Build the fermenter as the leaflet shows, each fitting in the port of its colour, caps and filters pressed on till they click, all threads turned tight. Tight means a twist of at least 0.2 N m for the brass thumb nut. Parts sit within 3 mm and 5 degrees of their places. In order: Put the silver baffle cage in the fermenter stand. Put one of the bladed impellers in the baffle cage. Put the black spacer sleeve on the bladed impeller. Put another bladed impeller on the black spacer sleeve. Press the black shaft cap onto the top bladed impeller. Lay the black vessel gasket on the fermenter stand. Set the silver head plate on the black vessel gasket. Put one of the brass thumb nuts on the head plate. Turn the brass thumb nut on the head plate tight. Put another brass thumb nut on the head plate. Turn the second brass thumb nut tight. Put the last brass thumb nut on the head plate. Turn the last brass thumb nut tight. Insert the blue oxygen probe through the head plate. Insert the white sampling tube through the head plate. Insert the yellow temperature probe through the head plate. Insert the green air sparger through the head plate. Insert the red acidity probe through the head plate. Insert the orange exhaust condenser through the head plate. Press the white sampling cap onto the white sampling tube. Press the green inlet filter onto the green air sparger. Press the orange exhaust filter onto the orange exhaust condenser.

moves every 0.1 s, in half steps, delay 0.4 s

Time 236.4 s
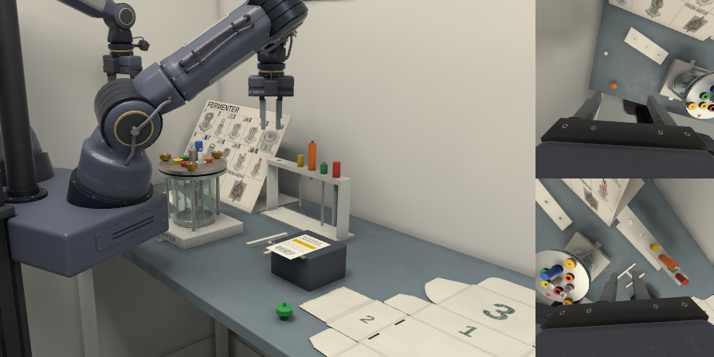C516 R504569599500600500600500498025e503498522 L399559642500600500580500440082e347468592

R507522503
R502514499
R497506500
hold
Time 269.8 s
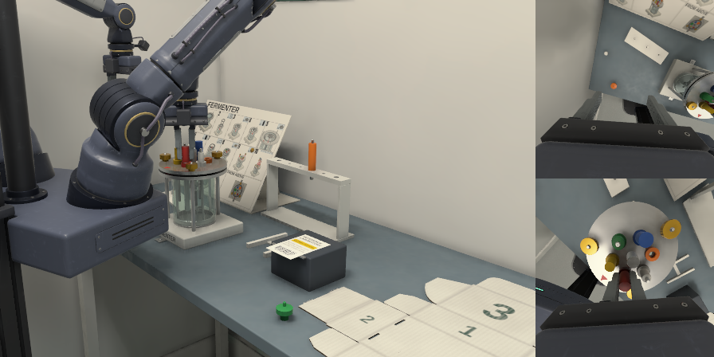C516 R450584582500600499599500512019e492487529 L399559642500600500580500440082e347468592

R499474498
R502450499
R508432501e489478461
R521430502501500502503e490480455
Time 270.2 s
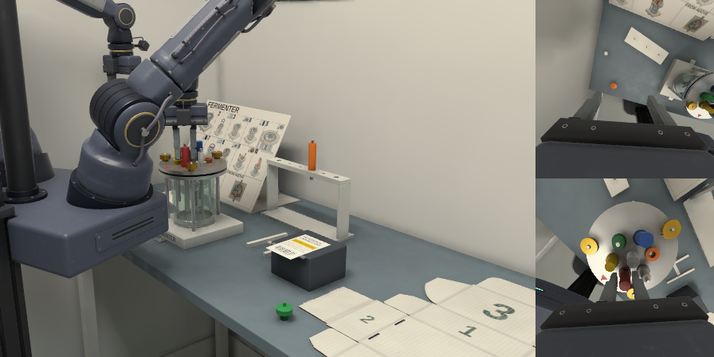C516 R450584582500600499599500512025e492487529 L399559642500600500580500440082e347468592

R550440509e498486455
R576454514500500500505e504494460
R593466517e511504470
R599472518e514510478
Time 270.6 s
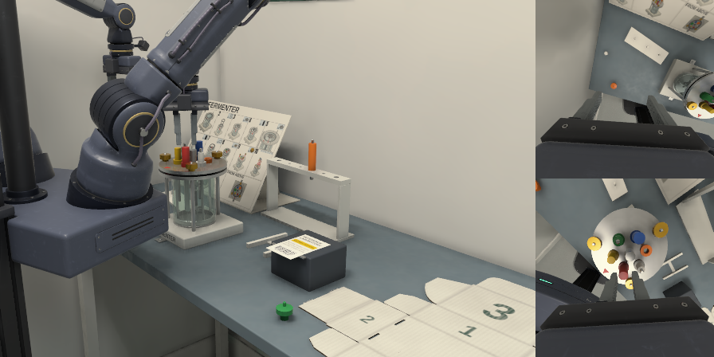C516 R451573582500600500599500512025e490483523 L399559642500600500580500440082e347469592

R604478519e520516486
R606486518e523520494
R607492520e526524501
R605496521e527528508
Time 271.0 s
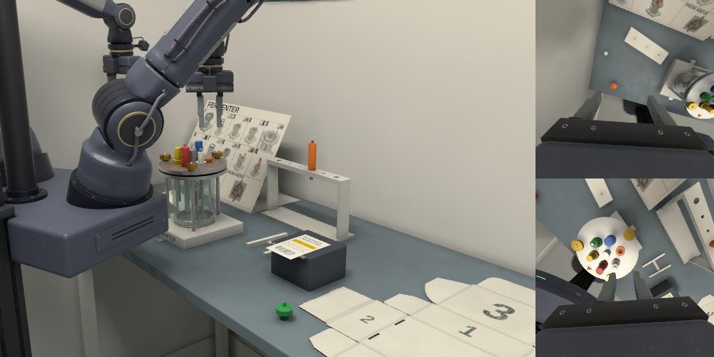C516 R467564585500600500599500512030e490482515 L399559642500600500580500440082e347468592

R603496520e528532512
R606498518
R606500518
R600500520502500499500
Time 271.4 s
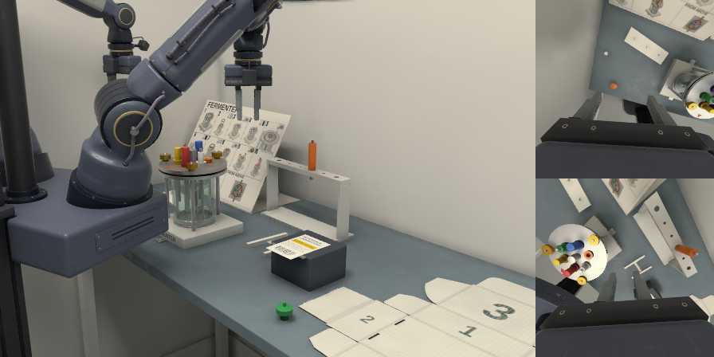C516 R490561590499600499599501512030e494486513 L399559642500600500580500440082e347468592

R594502519
R579506515
R554514511
R523520505
